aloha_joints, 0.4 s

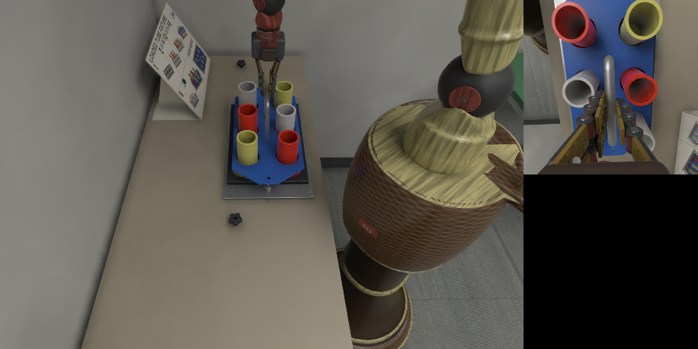R joints 75 11 37 97 0 35 -130, 166 -498 241, 0 0 -100, 82 -57 0, 13. Torso joints 414. Base. Camera 700 205 895, -38 -51 -77, -81 59 1
[1.305, 0.198, 0.639, 1.687, -0.003, 0.612, -2.269, 0.10, 0.414, 0.000, 0.000, 0.000]

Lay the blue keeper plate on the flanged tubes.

[1.314, 0.197, 0.645, 1.692, 0.010, 0.594, -2.281, 0.06, 0.414, 0.000, 0.000, 0.000]
